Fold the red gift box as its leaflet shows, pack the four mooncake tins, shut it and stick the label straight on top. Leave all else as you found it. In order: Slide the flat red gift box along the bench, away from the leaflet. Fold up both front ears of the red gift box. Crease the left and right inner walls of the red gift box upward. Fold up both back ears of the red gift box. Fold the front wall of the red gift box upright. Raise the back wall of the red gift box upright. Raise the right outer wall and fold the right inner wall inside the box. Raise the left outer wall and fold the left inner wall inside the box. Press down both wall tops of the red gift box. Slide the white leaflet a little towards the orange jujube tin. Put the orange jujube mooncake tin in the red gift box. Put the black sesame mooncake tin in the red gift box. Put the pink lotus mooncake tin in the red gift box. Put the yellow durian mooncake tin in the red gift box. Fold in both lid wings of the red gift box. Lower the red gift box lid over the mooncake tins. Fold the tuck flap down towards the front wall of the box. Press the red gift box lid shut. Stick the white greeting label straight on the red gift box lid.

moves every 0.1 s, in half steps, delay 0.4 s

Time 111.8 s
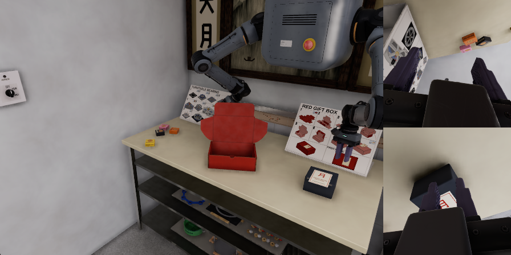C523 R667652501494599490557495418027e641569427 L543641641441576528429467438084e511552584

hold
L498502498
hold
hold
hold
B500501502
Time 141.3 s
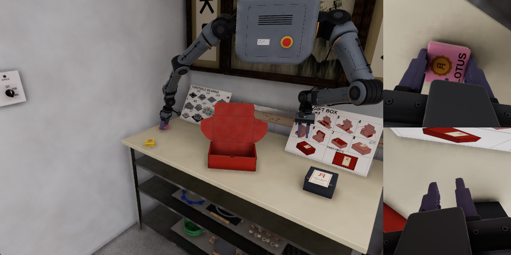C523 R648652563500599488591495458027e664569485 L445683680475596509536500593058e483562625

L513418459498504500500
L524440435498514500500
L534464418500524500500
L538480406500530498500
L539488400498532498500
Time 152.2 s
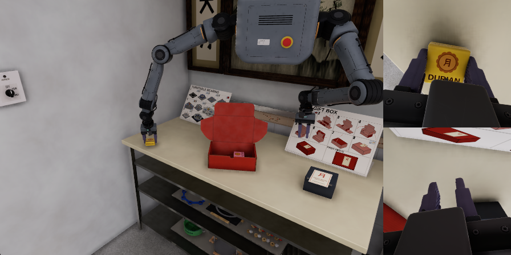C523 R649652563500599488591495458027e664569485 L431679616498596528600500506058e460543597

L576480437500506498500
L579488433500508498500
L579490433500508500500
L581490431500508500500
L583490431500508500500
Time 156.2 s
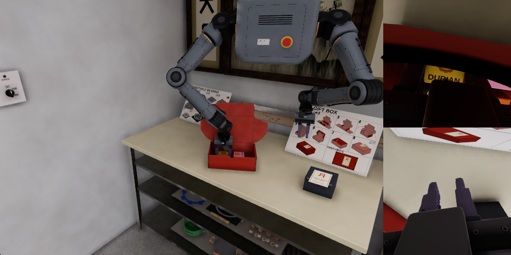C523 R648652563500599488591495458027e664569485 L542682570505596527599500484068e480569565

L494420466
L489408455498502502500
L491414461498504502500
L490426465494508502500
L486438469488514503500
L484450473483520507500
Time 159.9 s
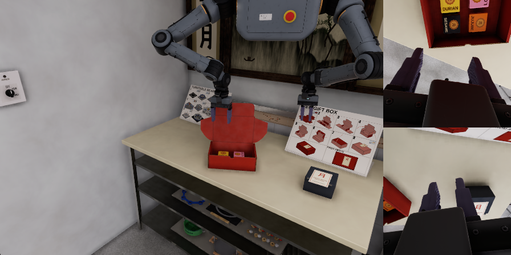C523 R648627563500599488591495458027e664544485 L535623552502600503591500459072e465527569

B453507517
B447509520
B442509521
B438509522
B435510524
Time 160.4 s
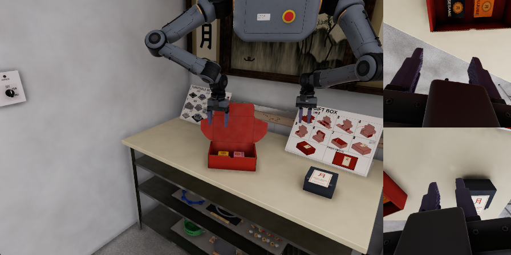C523 R642627552501599488592495462027e660544475 L529623538502600503592500462072e459527553

B433510525
B432510524
B433510524
B436510524
B439509522
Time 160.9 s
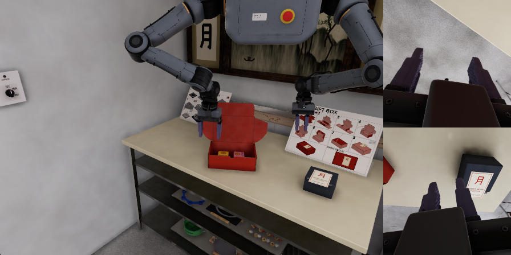C523 R627627527502599488595495469027e652544451 L516623502502600503595500470072e445527512

B443509520
B449508519
B456507517
B463506513
B471505510
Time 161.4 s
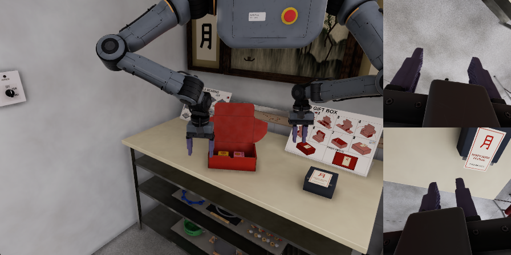C523 R613627497503599489597495478027e645544424 L505623463501600503598500478072e433527466

B479503508
B488502505
hold
hold
hold
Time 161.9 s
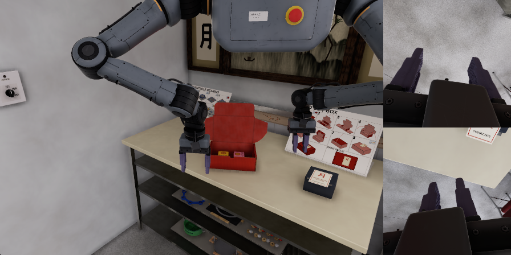C523 R606627477503599489599495484027e642544407 L500623436501600503599500484072e428527435

hold
hold
hold
R499498548504476500503 L503500546502514500495
R498494594510450501500 L504500592504530500500
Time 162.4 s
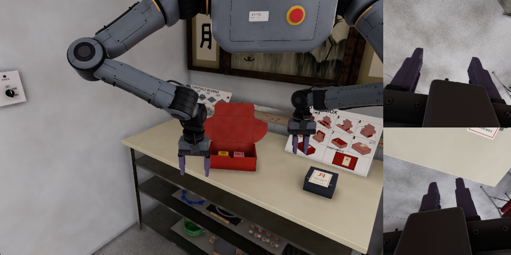C523 R606627475503599489599495485027e642544405 L500623433501600503599500485072e428527431

R496492618512442501500 L504500617506534502500
R497494610512440499500 L507498607506534502500
R497494608512440499500 L505500607506534500495
R497492610512442501500 L505500609506534500500
R493494600510448501500 L505498599506532500495
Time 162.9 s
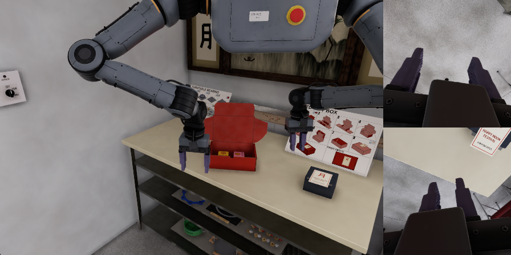C523 R605627485505600493600495503027e640549410 L500623443501600505597500474072e427528435

R496494588510454501500 L508500585504528500500
R498494584510456501500 L507500581504526500495
R497494580508458501500 L505498577504526500500
R495494578508458499500 L505498573504526500495
R494494582510456499500 L505500577502526500500
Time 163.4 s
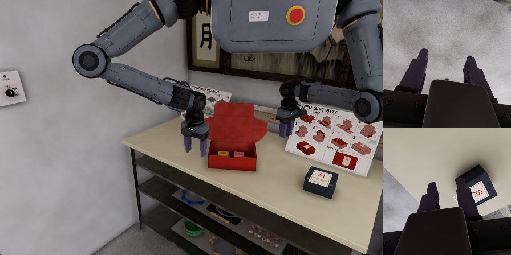C523 R604625514505600507584492554030e631562428 L501623472502599510583504445057e423530449

R498494590510454501500 L504502584502528500495
R496494596508450501500 L504502592504532502500
R491496602506450500500 L503500600506534502495
R491500604498458504500 L507500605504534502500
R487510599478474506500 L505500605504536502495
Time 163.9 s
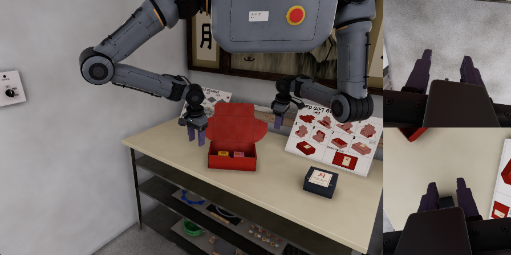C523 R603624537500599516554486583030e625568444 L503622495504599513568507427047e426536450

R481512579469488508500 L505498607506536502500
R483504539482496505500 L505498607506534502500
R498504504 L509500603504534500500
L509502601504534500500
L505500607506534502500
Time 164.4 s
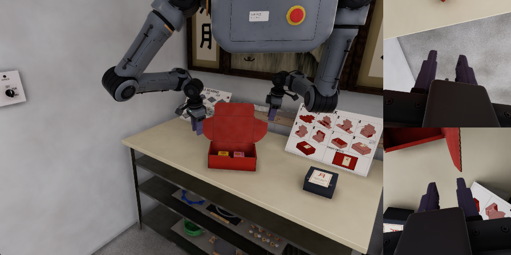C523 R601624564490599511519491598030e612569475 L504622522507598516542512410032e439551463

L505498609506534502500
R500500498498500500500 L507498605506534502500e533496574
R500500500 L509500603502532500500
L516506595494526502500
L525510578482514503500
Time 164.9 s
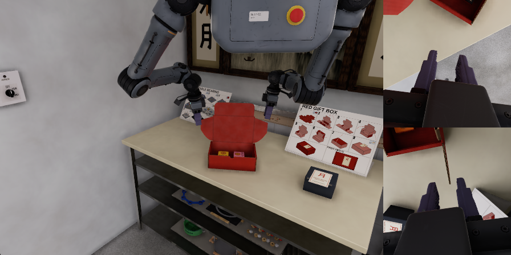C523 R598625570488599503517499599030e608567485 L506622552512598518510517402032e446554485

L532514560472506504500e580458622
L525510542476502506500e563452600
L507502520
L498502500496500502500
L496502496498500500500
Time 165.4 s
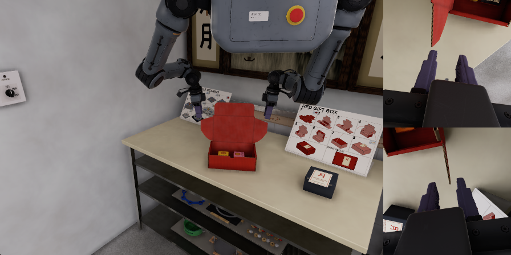C523 R598625570488599502517500599030e608567485 L509623578514598510485512402032e459551510

hold
hold
R490534499500502500500 L506536496500498500500
R484564501500504500470 L510566495500496500468
R494556498 L511558493
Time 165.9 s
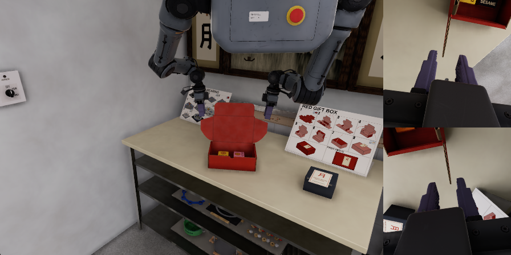C523 R598625569488599502517500599030e608567485 L513625584512599498483500401032e468544523

R498530500 L504530498
R498512502
hold
L500500500
hold
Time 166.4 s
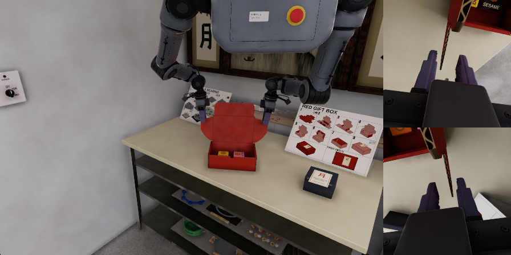C523 R597634569489599502518500598026e615567486 L514634583512599498485500401032e471546522

hold
hold
R497500488500524500500 L499500488500474500500
R494500478500550500500 L500500476500450500500
R488502471500560500500 L500502468500440500500
R486500475500562500500 L506500472500438500500
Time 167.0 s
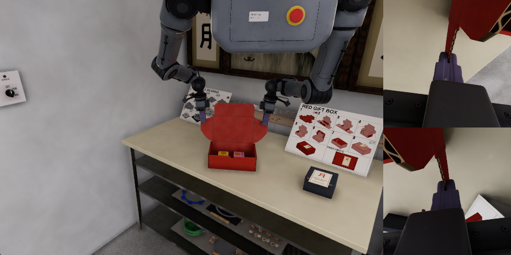C523 R596636570488599503518500598002e616567486 L514636583512599499485500401002e471547522

R482500477498562502500 L510500475498438500500
R479500479498562502500 L512500475498438500500
R477500482498562500500 L516500475498438500500
R475500484500562500500 L520502475500438500500
R475500486500562500500 L521500479500438500500
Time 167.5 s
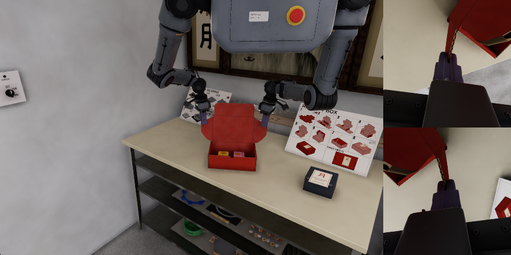C523 R594636564491599508562499579002e616569475 L515636577512599505533501405002e467553512

R473500490500562500500 L523500482498438500500
R470500494498562502500 L525500486498438500500
R470500498500562502500 L527500488500438500500
R472500500500560500500 L529502492500438500500
R474502502502556500500 L527502492502442500500
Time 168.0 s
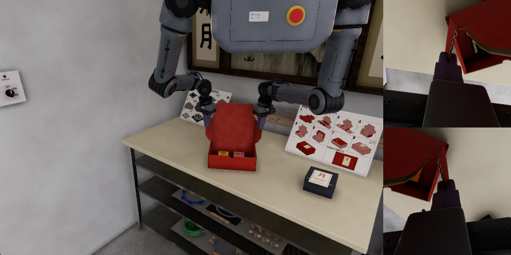C523 R587636559497599512595499530002e617570468 L520636570507599510580500440002e470560501

R481508491512536499500 L513508487512466497500
R490514477526512498500 L500516476526490494500
R492522463534500494500 L494522466534498494500
R492526463539500493500 L497526462539500493500
R494530466539498493500 L494530464539504493500
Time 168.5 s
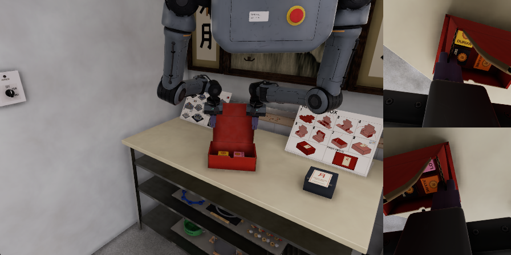C523 R580636559504599514597500475002e617570471 L527636568501599514600500493002e479565493

R494532468539496493500 L492534465538506495500
R496536468539494491500e517494519 L492536467538506497500
R498538472537492490500 L492538469538508499500
R501526482527492492500 L493526480526508500500
R501510492 L497510492510504501500
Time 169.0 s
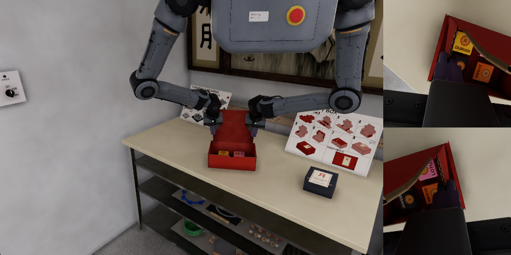C523 R578642550509588546597503474002e635568469 L525642559507588547600496493002e453558489

R498502502502500500500
hold
hold
hold
hold
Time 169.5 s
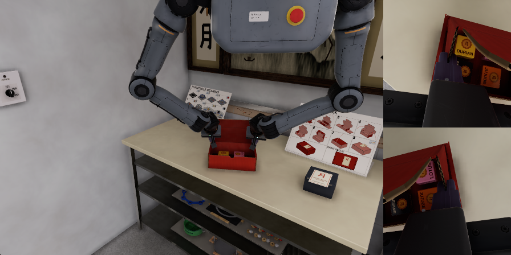C523 R578649545512575566598503479002e635568471 L524649554511574566599497488002e452557487

L500500500
hold
hold
R498502500500500500512
hold
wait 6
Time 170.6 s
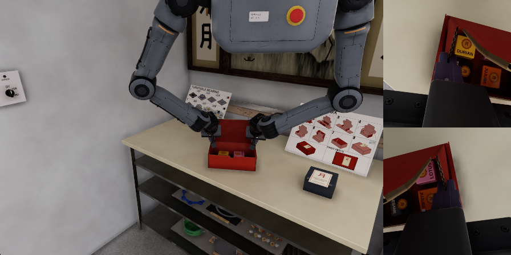C523 R578649545512574566598503479003e635568471 L524649554511574566599497488002e452557488

R498492494
R498468476500498496500
R509450460499490490500
R543460463495470478500
R570478479496454468532e595464512
R564488496502446470500e597456521
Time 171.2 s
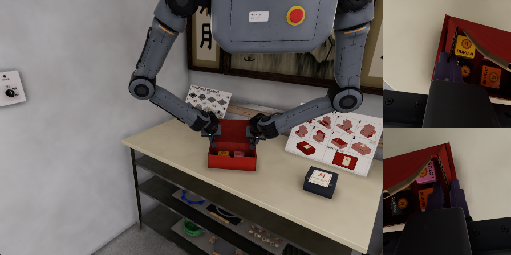C523 R578647544512574566598502479014e635568470 L524648554511574566599497488002e452557488

R540492509508442476500
R521494519513440483500
R508496527517438489500
R504498528517438491500
R500500528517438491500
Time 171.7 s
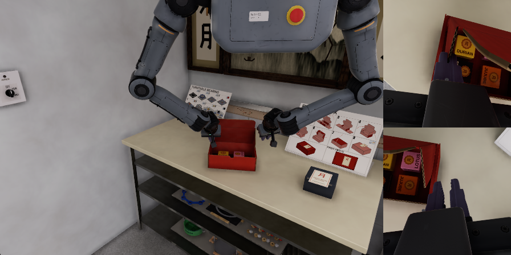C523 R589639538504573569597480516015e653561472 L524649554511574566599497488002e452557488

R494502528517438489500e531462542
R492506528517438489500
R488508527517438491500
R486510525517438491500
R484510525517438489500
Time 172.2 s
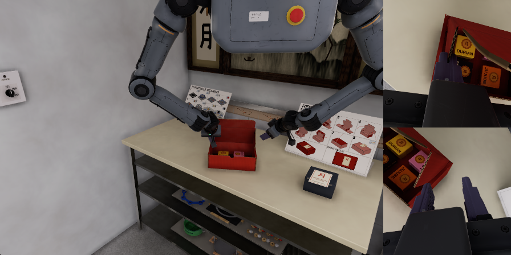C523 R591639544473563572574465558046e669550478 L524649554511574566599497488002e452557488

R478512527515446491500
R460516525508470495500
R444518524502490498461e456520535
R438518526
R444512528
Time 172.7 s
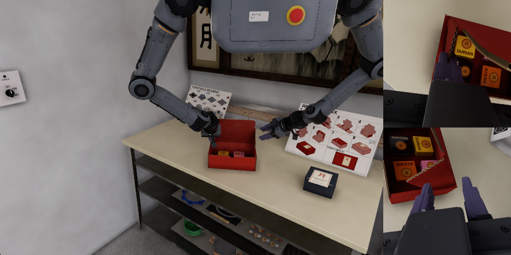C523 R587641552438557554522446582046e672542491 L524649554510574566599497488002e452557488

R467506516
hold
hold
hold
hold
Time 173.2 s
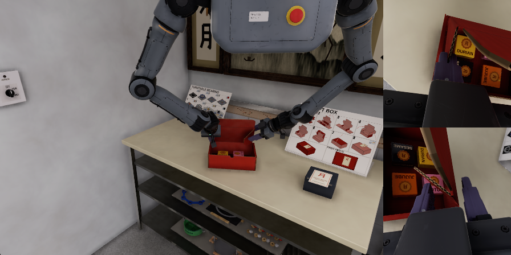C523 R573646559434557549513444582037e661547499 L523649554510574566599497488002e452557488

hold
R499508492498502502497 L502500494496502500512
hold
hold
hold
L498500498
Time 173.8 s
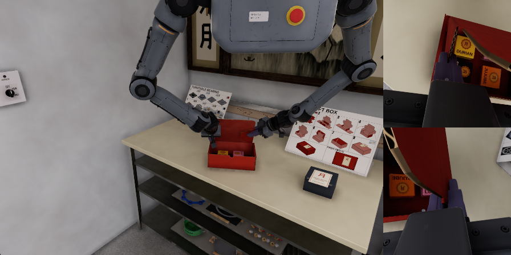C523 R573645560434557549512444582009e660547500 L524649555510573567599497488002e453558487

hold
hold
L495480492500504502500
L487454479502510506486
L482440469502510506500
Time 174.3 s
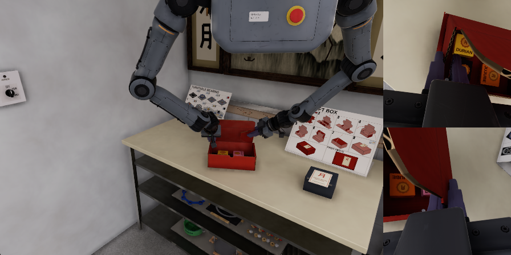C523 R573645560434557549512443581009e660547500 L524649554511574566599497487014e452557487

L486436463e456470495
L491436459
L493436459500500500500
L493436457
L491438459
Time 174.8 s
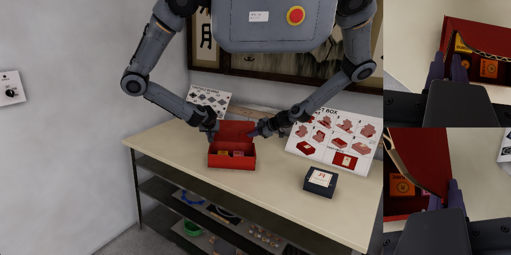C523 R573645560434557549512443581009e660547500 L522640550512574566598500482014e446553487

L492458471
L497482490
L500498498
hold
hold
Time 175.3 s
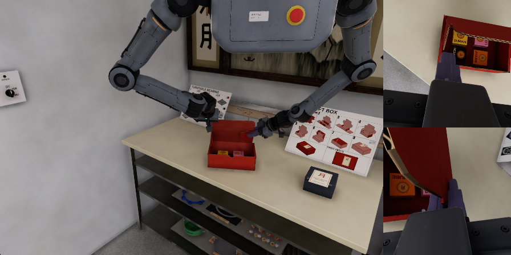C523 R573645560435557549512443581009e660547500 L519621538513574566598500481000e437547483

hold
L519488513493510487500e476468528
L536474527486518477500e455440543
L538466533482522473500e455438539
L544464527480526469500e466444534
L546464527478528468500
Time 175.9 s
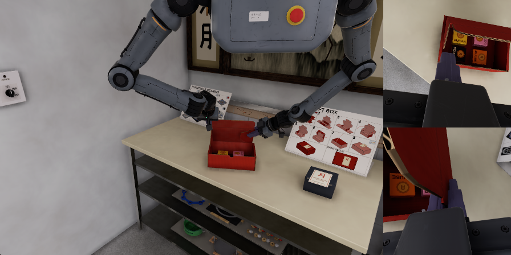C523 R573645560435557550512443581009e660547500 L519620538512574566598500482000e437547482

L553470524476526472500
L563480516478520476500
L576496505481512485500
L587514494482506495500
L593522488484502501500e573548547
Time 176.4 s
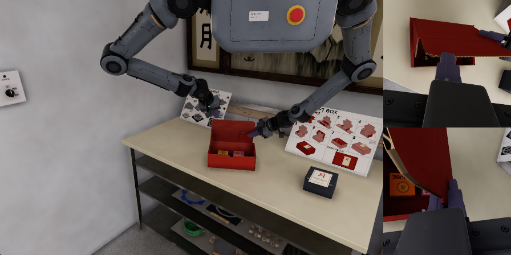C523 R573645560435557550512443581008e660547500 L531611546544576548589471464000e428534493

L593524488486500503500e579546543
L591524488488500503500e584542536
L587524484488500503500e582538528
R498504496496502506500 L554528478492500501500e551526509
R500504498494502506500 L514532469
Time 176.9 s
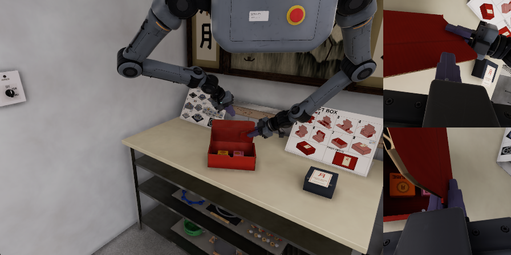C523 R573645560435557550512443581008e660547500 L552612547556577530581455462000e441541505

R498506496498502504500 L491544461
R498508494502502504500 L489556457
R499508492506502504500 L491566459
R499508492508502505500 L492574465502500500500
R499508492510502505500 L495578478504500500500e515520481
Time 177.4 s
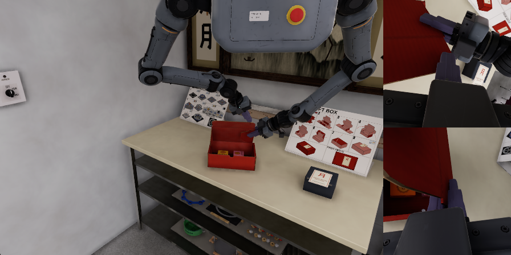C523 R573645560435557549512444582009e660546500 L570619542555580523582453466000e456549509

R499508492510502503500 L497578486504502500500e523518490
R499508492508502503500 L498570498504502500500e527518490
R499508492508502503500 L500560504504500500500e527516492
R499508492508502505500 L501552508504500500500e526514496
R499510492508500505500 L501546512504500500500e526510498
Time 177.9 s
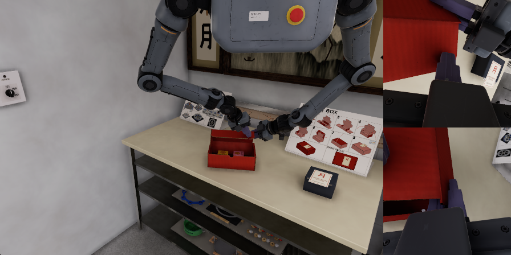C523 R573647557436553555511436576009e658550497 L568636534555579525582454465000e458555502

R499512492510500503500 L499538514
R497514490514502501500 L497534514
R497518488518500501500 L497532508
R497520486520500501500 L496532500
R497522486522500501500 L494532494
